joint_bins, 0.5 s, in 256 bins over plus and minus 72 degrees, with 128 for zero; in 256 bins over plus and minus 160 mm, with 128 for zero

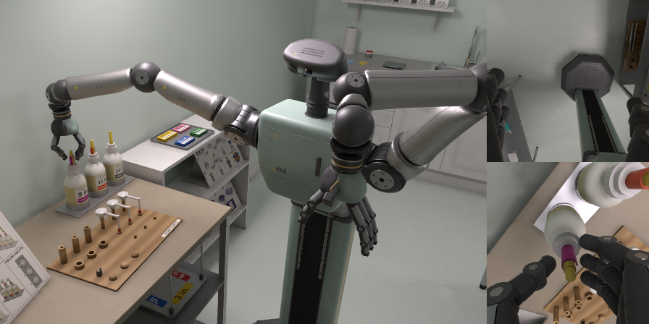R joints -36 123 -35 46 -41 69 -67, 311 -837 228, -5 4 -100, -82 56 6, 25, tips 0 -22 145, 23 21 146, 0 21 146, -23 21 146. L joints 163 34 -133 113 -78 54 -119, 426 233 420, 0 0 -100, 0 -100 0, 126, tips 0 76 145, 23 -74 147, 0 -74 147, -23 -74 147. Torso joints 713. Base. Camera 1174 481 940, -75 -49 -44, -56 82 5

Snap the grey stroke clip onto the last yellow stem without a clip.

138 136 124 135 122 127 127 52 128 128 128 128 128 128 128 128 128 128 129 128 128 128 128 128 128 128 128 255 128 128 128 128 128 128 128 128 128 128 128 128 128 128 128 128
